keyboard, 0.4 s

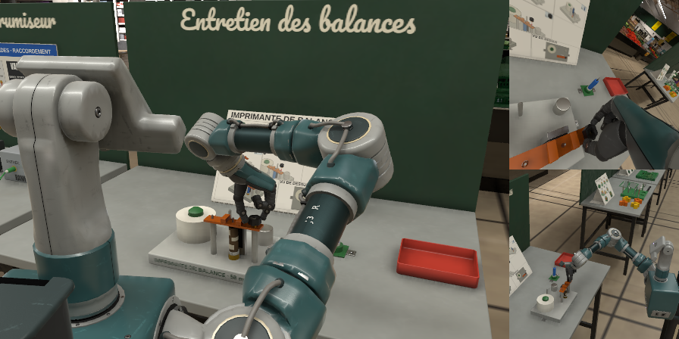R -1 427 909, -1 100 1, 94 0 35, 15, tips 15 24 125, 15 66 126, 6 43 74, -10 40 66, -21 39 59. Base. Camera 572, 0 33 94, 100 0 0

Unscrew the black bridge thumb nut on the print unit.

> q29 x15 thumb 1 14 -4 index 2 -11 -4 middle 0 0 -3 ring 0 0 -3 little 0 0 -3
